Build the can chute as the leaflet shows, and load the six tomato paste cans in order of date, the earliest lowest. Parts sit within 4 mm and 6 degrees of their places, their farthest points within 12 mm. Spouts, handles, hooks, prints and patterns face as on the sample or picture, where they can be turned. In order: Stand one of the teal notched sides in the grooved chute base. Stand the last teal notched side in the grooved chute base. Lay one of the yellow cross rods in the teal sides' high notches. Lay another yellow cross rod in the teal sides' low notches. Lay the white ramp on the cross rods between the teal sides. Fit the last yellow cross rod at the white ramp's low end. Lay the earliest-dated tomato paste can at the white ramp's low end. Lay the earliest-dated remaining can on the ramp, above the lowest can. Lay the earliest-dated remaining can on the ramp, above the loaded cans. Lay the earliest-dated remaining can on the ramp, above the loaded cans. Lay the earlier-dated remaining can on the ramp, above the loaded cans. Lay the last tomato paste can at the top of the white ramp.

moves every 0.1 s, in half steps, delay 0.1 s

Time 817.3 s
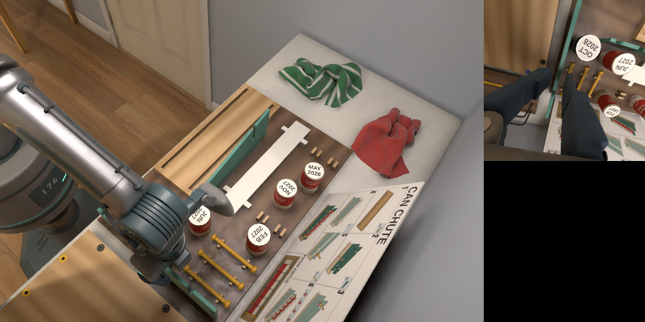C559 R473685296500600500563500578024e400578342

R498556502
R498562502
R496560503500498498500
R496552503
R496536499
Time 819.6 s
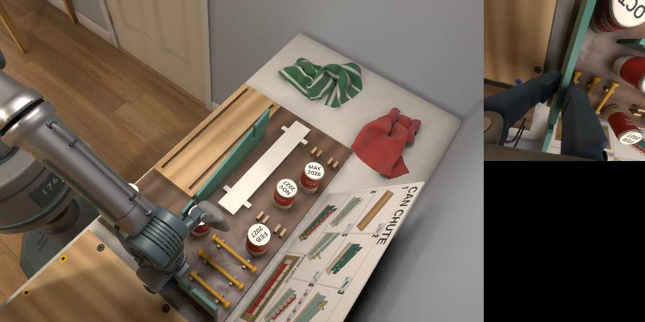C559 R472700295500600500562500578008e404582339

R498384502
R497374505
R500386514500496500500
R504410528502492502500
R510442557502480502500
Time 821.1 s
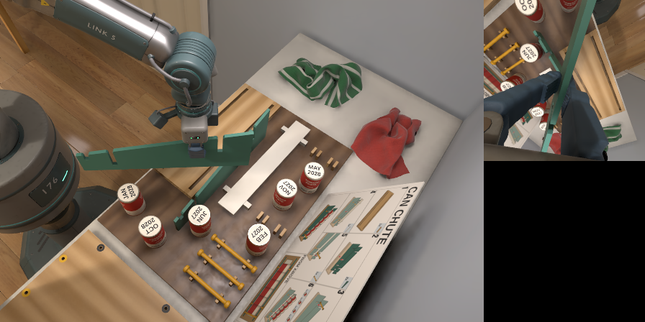C559 R484669367497600499479501598007e396567373

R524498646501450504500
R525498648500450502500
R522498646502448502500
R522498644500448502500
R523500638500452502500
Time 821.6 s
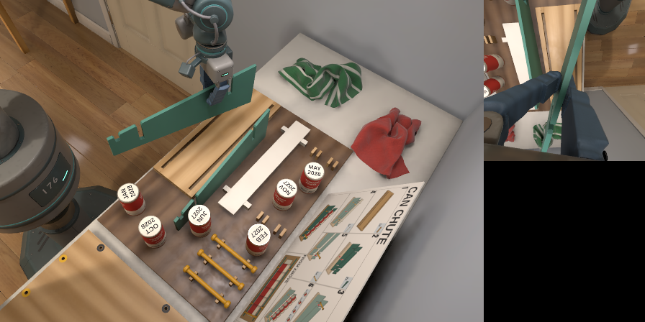C559 R489669405496600496438501578007e402572388

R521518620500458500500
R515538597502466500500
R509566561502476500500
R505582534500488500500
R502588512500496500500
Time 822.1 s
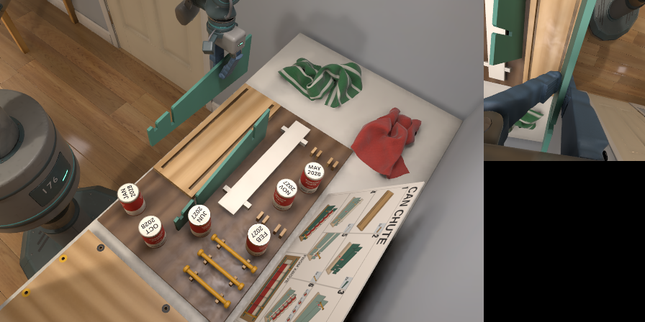C559 R493684424496600495422500562007e410580400

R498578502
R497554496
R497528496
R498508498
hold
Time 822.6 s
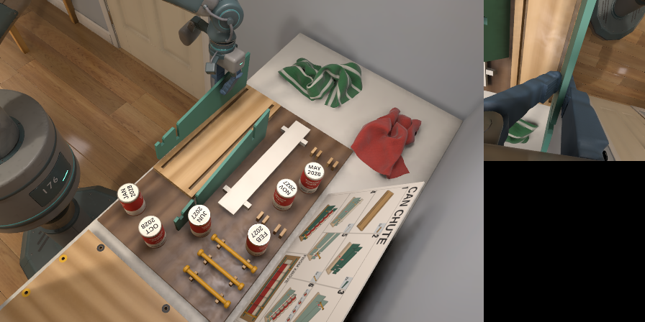C559 R493695424496600495422500562007e414585401

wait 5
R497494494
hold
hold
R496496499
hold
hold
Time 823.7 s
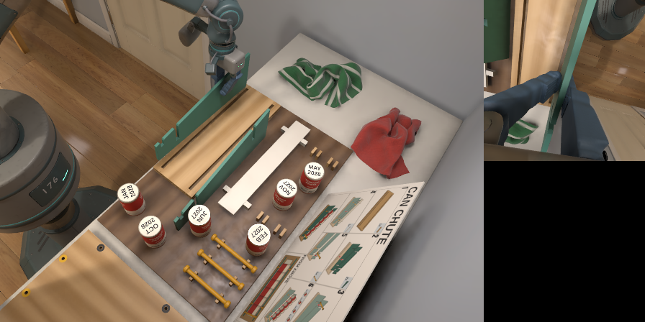C559 R493695423496600495422500562007e414584401

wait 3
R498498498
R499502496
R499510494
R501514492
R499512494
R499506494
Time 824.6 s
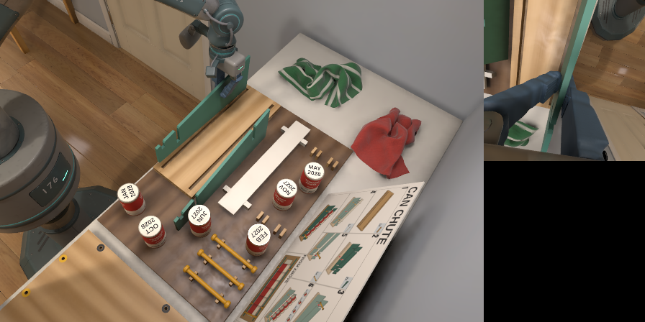C559 R493697422496600495422500562007e415586401

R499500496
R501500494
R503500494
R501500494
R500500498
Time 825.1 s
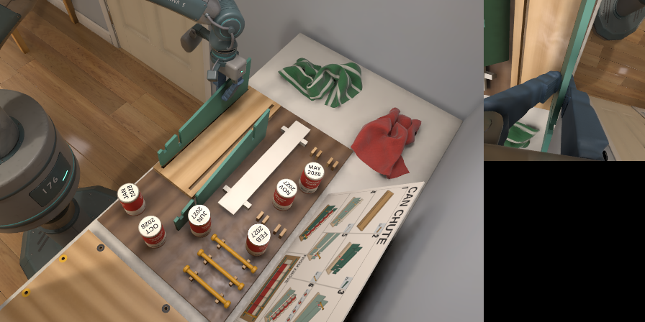C559 R494698421496600496421500562008e416586400

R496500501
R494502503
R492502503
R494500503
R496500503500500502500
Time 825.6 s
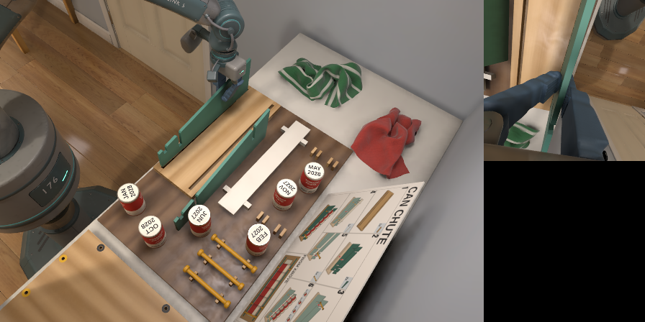C559 R494699422497600495422501562007e416586401

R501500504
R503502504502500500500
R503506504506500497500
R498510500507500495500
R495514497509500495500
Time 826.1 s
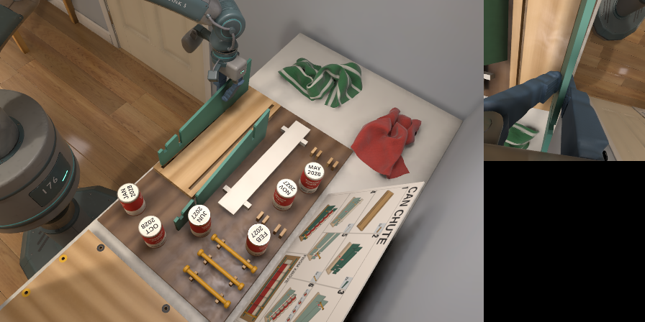C559 R494700422498600497422500562007e416587400

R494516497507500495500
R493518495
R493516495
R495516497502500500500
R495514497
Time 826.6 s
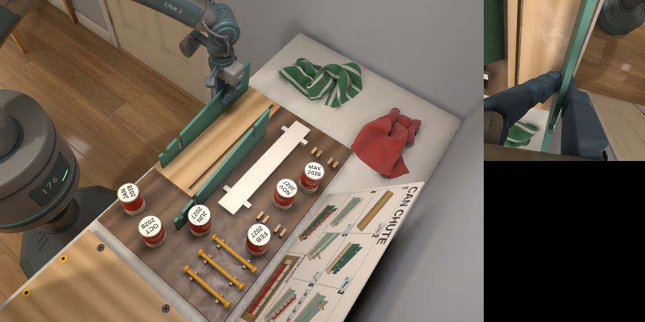C559 R494702422501600501422500562007e416586399

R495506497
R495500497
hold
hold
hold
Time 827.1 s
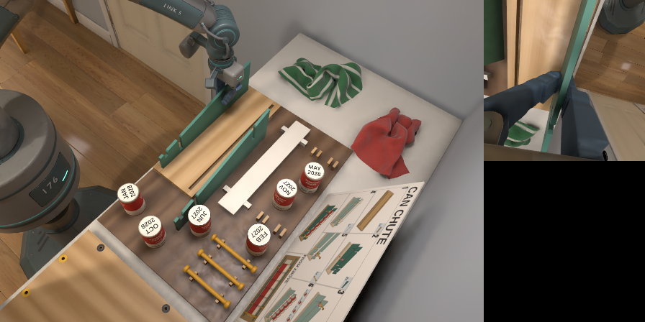C559 R494702422501600501422500562007e416586399

hold
hold
hold
R494500499500500502513
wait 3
R498496498
R496490499
R494482501
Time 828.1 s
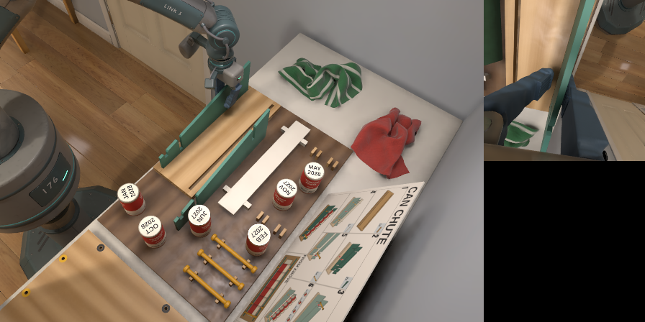C559 R493702422500600501422499562021e416586399

R494460501
R494438501
R496420499
R497418492500500500504
R500430474
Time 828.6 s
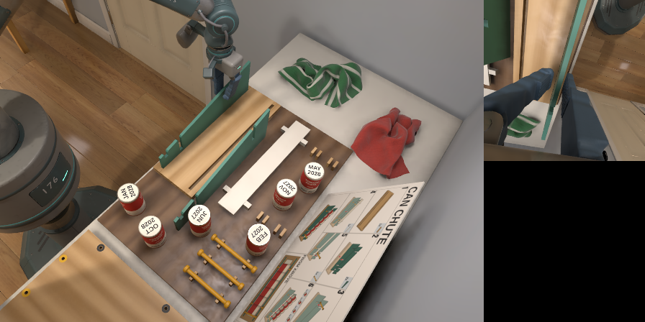C559 R493690422500600501422499562021e410580397

R503450451
R505472419
R507486392498498500500
R510494369
R511496361
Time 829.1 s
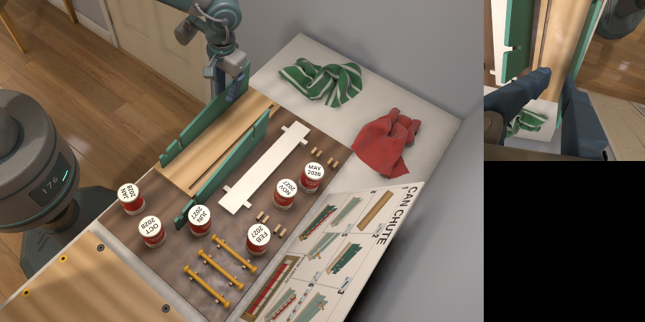C559 R495681404500600501421499562025e409577388

R510498365
R509500378498498500500
R507508404
R505514433
R501516464
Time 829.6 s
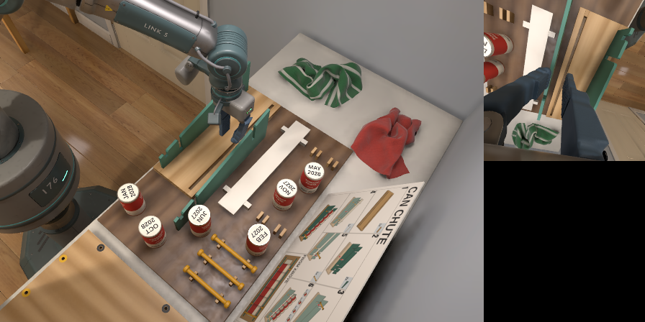C559 R498682374499600501421499561025e411578376

R498516486
R497512496
hold
R498500498
hold
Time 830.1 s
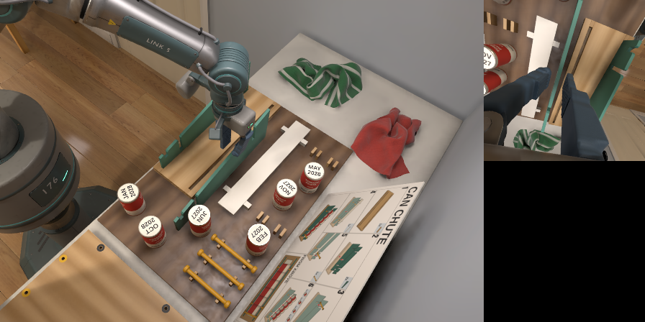C559 R498685371500600500421500561025e412579375

hold
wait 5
R498500500
R498508500
R498526500
R498542498
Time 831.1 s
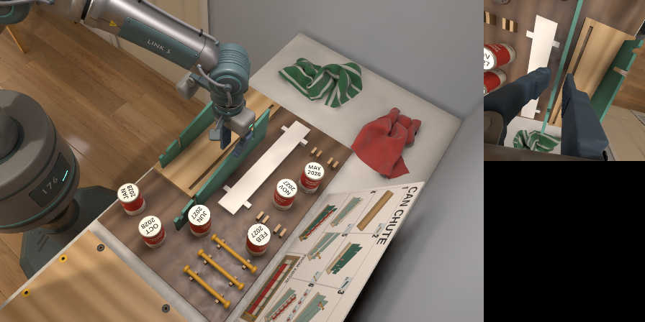C559 R499688371500600500421500561025e413580375

R498556498
R498562498
R496560499
R498550498
R502536498
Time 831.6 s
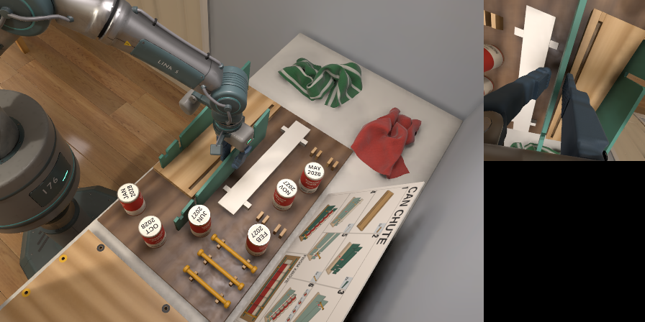C559 R499703371499600500421500561025e418586375

R503524495
R503512494
R501502496
R500498498
hold
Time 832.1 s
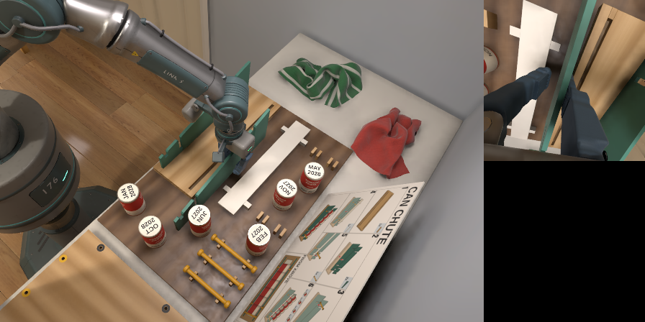C559 R500707370500600500421500561025e420588374

R498498498502500500476
hold
hold
hold
hold
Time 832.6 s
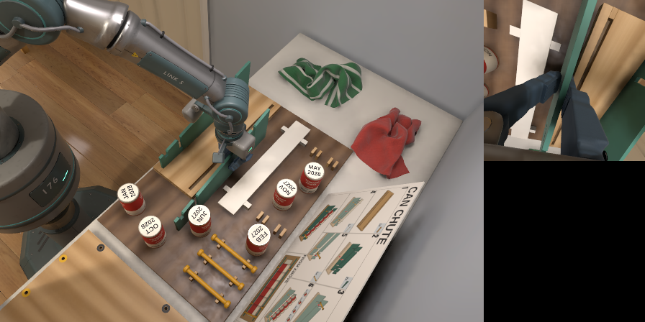C559 R500707370500600501421499561008e420588374

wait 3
R496490501
R496478503
R499458508
R502444518498500500500
R510440543496500501500
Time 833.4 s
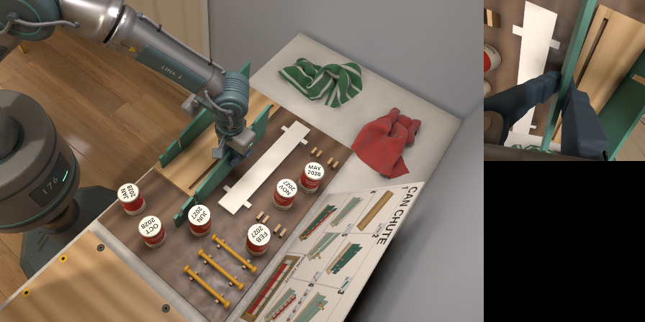C559 R500700372500600500421499561008e418585375

R513450567496500503500
R520464588496500503500
R521476594494502503500
R517490582496502503500
R513502563498500502500
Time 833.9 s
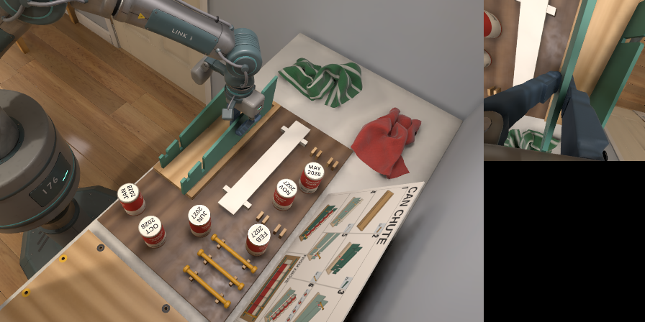C559 R505693392497600496421500562008e420588386

R507512533
R502516514500500500500
R498512502
R496506501
hold
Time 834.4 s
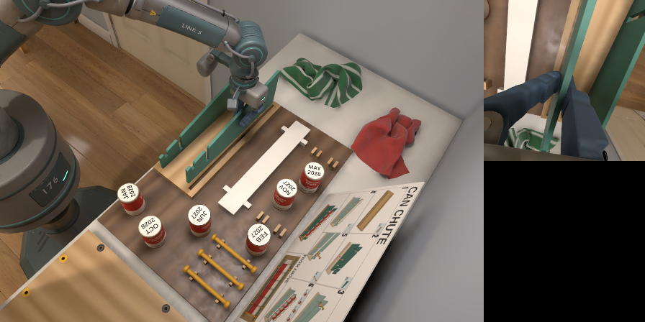C559 R506696397496600496421500562008e422591389

hold
R498496498
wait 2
R498498498
R498502498
R498508498
R498512498
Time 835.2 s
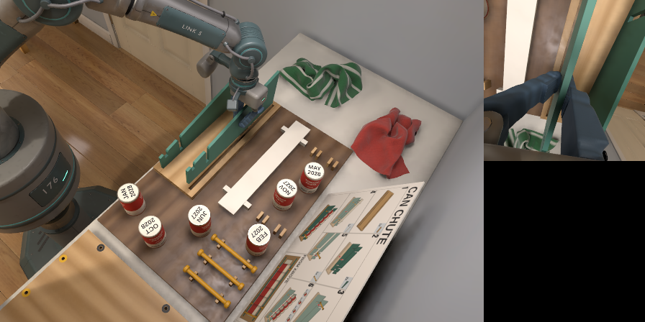C559 R506698397496600496421500562008e423591389

R498510498500502500500
R498504498
R500500498
R501500496
R503500494
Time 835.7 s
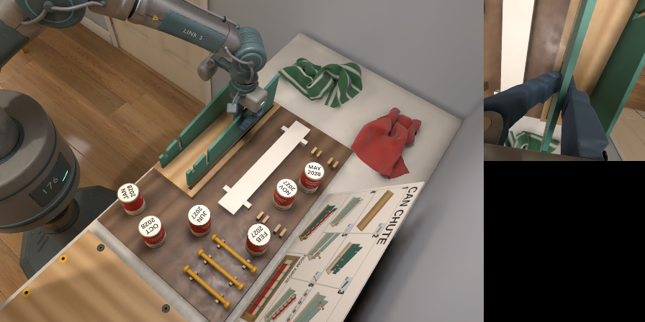C559 R506700397496600496422500562008e423592389

R503500494
R499500496
R496500501
R492502503
R491502505
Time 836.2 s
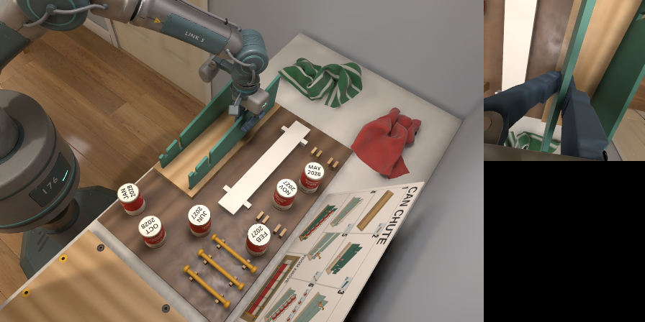C559 R507700397496600496422500562007e424593389

R494502503
R498500502
R503500504
R503502504500498500500
R500506502504498497500
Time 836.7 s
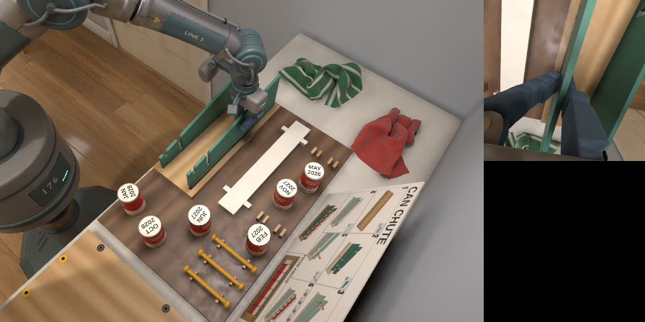C559 R507701397496600496422500562007e424594389

R498512500505500495500
R498518498507500495500
R496520499505500495500
R496520499504500497500
R498516498
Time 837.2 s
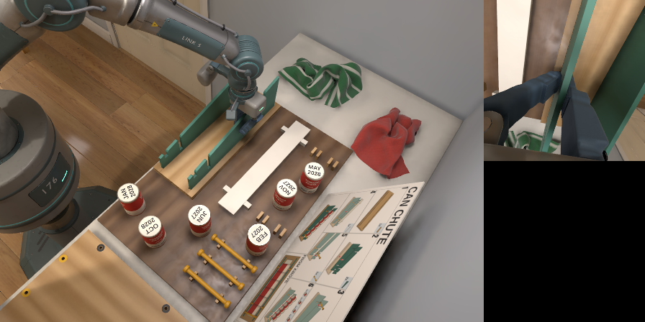C559 R507704397500600500422500562007e424593388

R498514498
hold
R496504499
R496498501
hold
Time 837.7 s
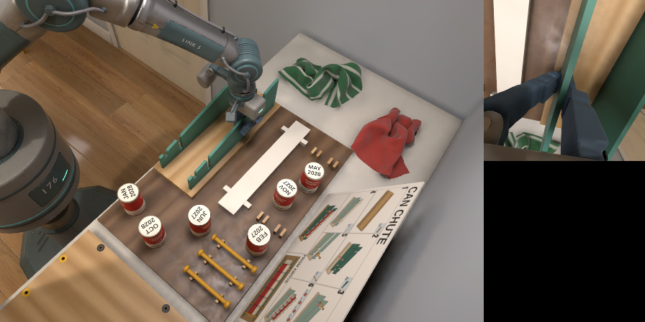C559 R507705397500600500422500562007e424593388

hold
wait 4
R496498499502500500513
hold
hold
hold
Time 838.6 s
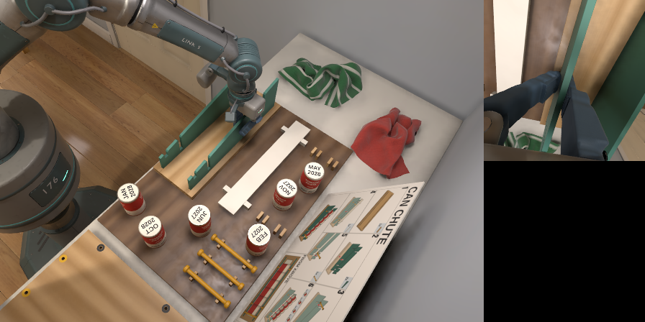C559 R506705397500600500422500562020e424593388

hold
R496492501
R494482503
R494460503
R496440501
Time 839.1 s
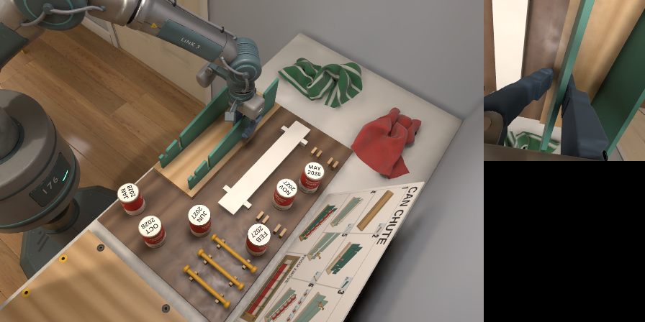C559 R506703397500600500422500562021e422591388

R496424499
R495422493500502500506
R493434479500508500500
R490454459500518500500
R486480429500530502500
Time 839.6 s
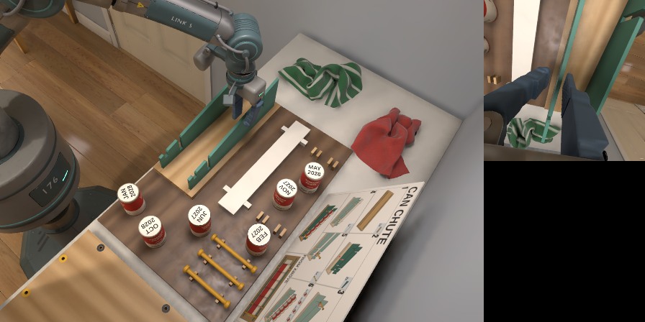C559 R505687395500600500424500565027e417584385

R483498403500542500500
R479512378500552500500
R475514366500558500500
R475514360500560500500
R475514360500560500500
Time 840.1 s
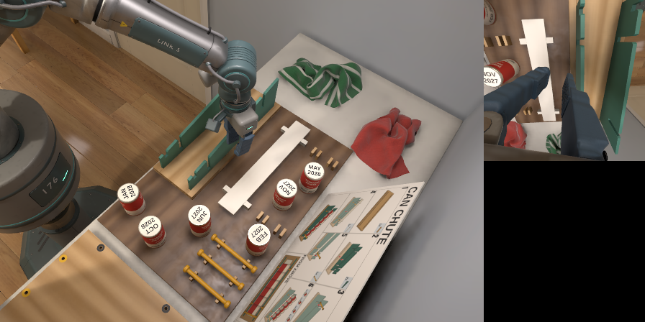C559 R501688367500600501457499590027e415582371

R475516360498560500500
R475516360498560500500
R477516360498560500500
R475516360498560500500
R475518362498560500500
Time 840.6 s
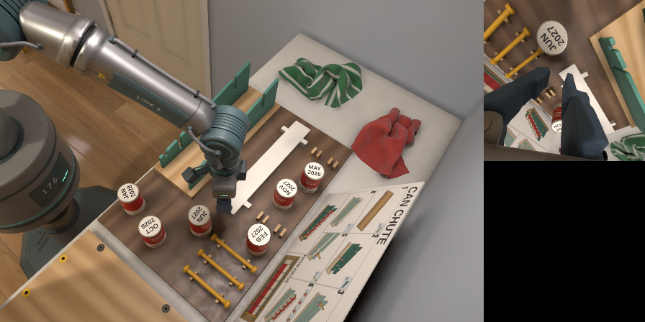C559 R496693332500600501509499600027e414585355

R477516364498560498500
R478518374498556500500
R480518388498550500500
R484520415498538500500
R488522443498524498500
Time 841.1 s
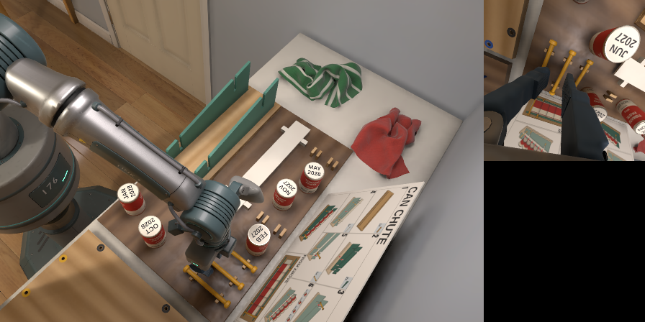C559 R491698300499600501555500583027e415593339

R494520473498512498500
R497516490
R500510500
R498506502500500500500
hold
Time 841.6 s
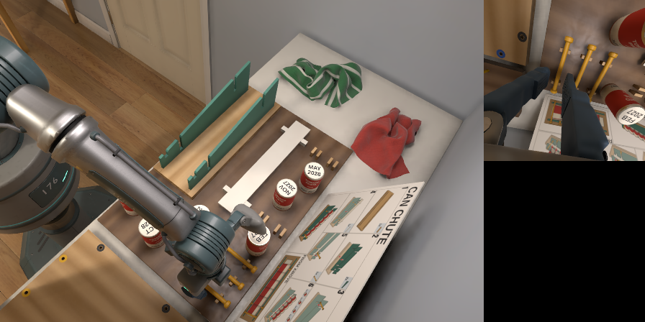C559 R490703294500600500562500578027e415596337

hold
hold
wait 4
R499498506
hold
hold
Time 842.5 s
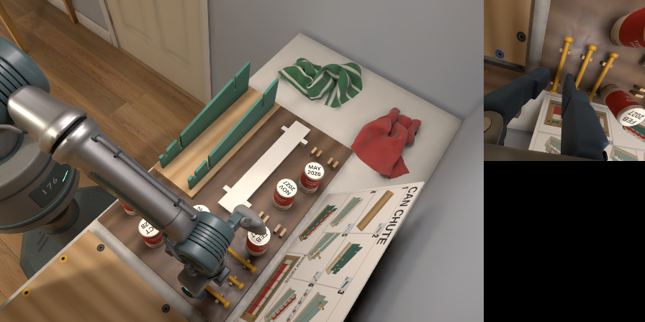C559 R490703294500600501562500578027e415596337

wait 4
R498502502
R498510502
R498526502
R496540501
R494550501
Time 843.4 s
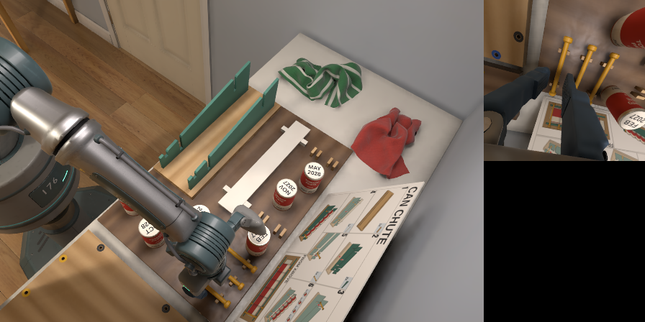C559 R490708294500600501562500578027e417598336

R494550501
R494540501
R494526497
R494514497
R496504499
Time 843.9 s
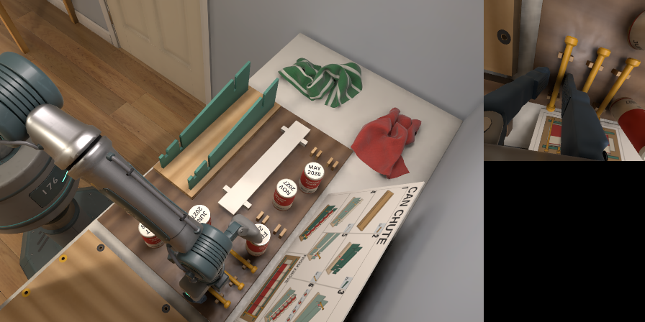C559 R489717294500600501562500578027e418602334

R498498500
R498496502498500500474
hold
hold
hold
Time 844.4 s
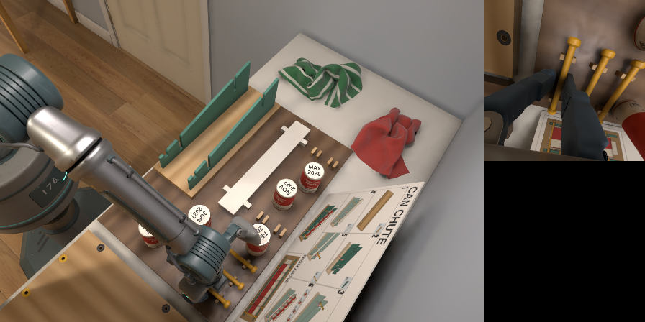C559 R489718293500600500562500578009e418602334

hold
hold
R501492504
R501484504
R501460504
R499438504
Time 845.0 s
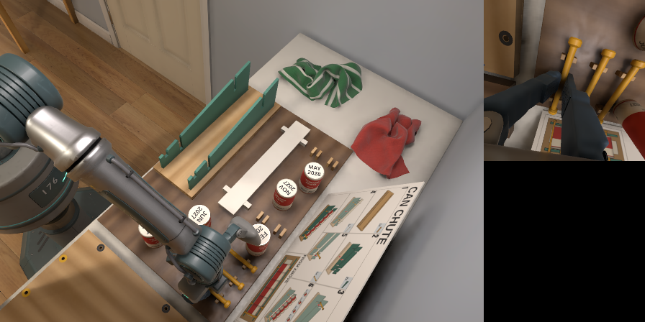C559 R489715293500600500562500578008e418600335

R496418503
R499412504
R502420516
R504436532
R511456561
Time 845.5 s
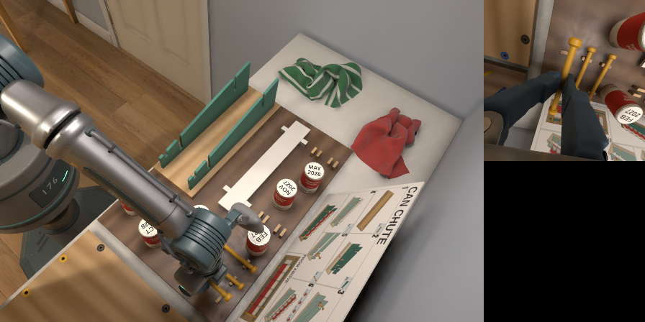C559 R489697295500600500562500578008e413591339

R514470587
R520480616
R524482632
R526482642
R524482642
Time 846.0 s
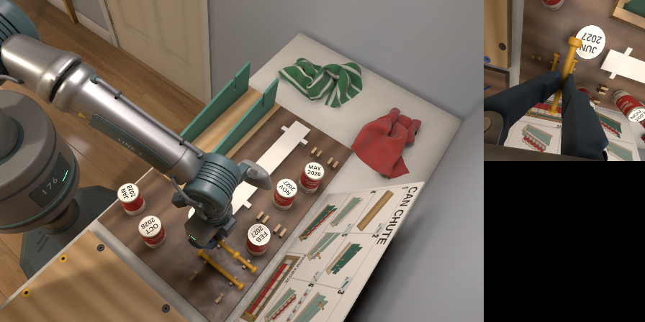C559 R494691321500600499562501578008e413584354

R524482642
R526482642
R526482642
R526482642
R524482642
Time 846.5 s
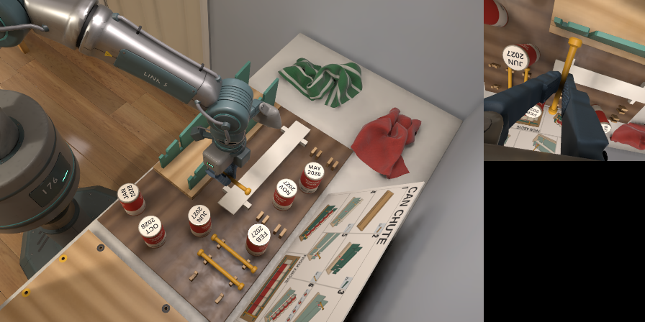C559 R501687357499600499562501578008e415582371

R525482640
R525482640
R525482640
R523482640
R525480638504498497500
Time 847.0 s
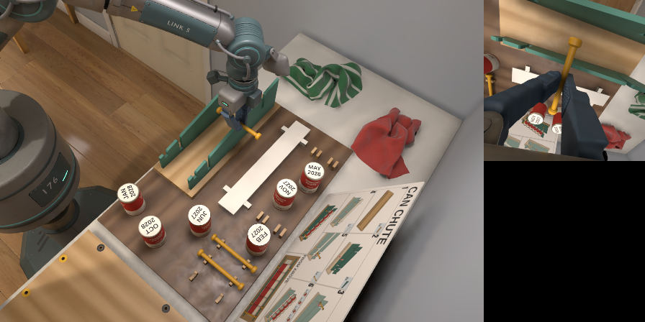C559 R508683397499600499562501578008e418586387

R522484628
R520490614
R514502587
R510512559
R504518530
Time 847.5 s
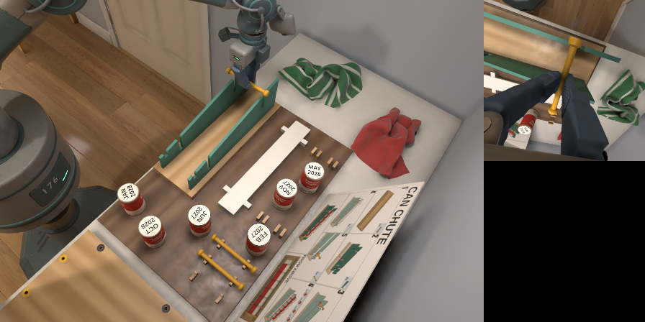C559 R512682422500600500561500579008e423594399

R500518512
R498512502
hold
R498500498
hold
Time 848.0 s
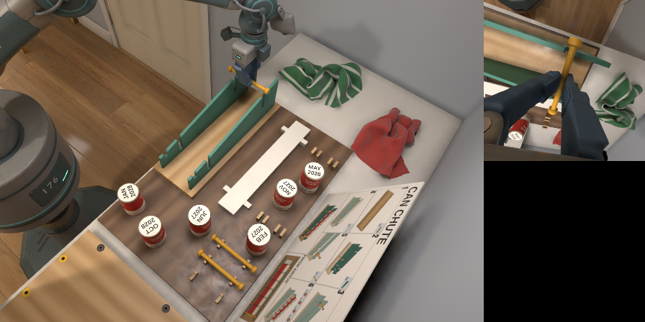C559 R513686425500600500561500579008e423596400

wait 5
R495496497
R495496495
hold
hold
hold
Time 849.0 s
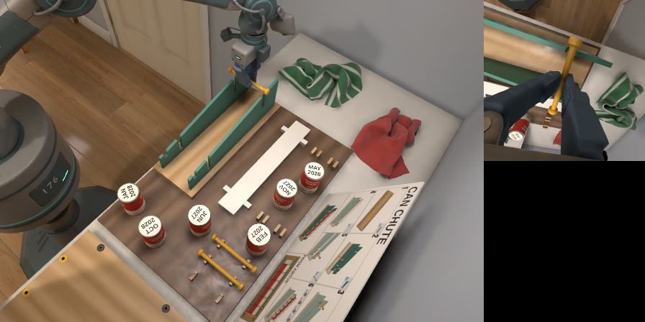C559 R513686424500600500561500579008e423595400

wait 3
R498504498
R500512498498502500500
R500524498
R500532498
R498540498
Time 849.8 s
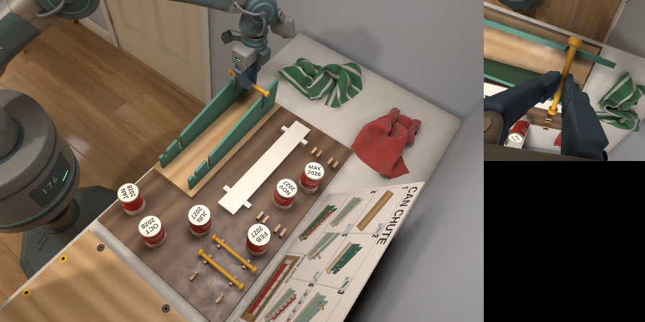C559 R513689424500600499562501578008e425598401

R498542498
R498544500
R498540498
R498530498
R498524498
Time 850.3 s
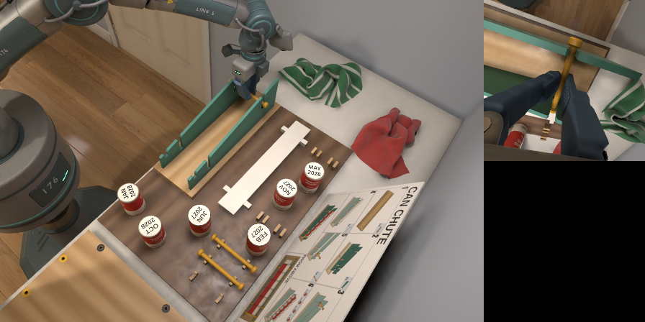C559 R513700424500600500562501578008e427601401

R498512500
R496506501
hold
hold
hold
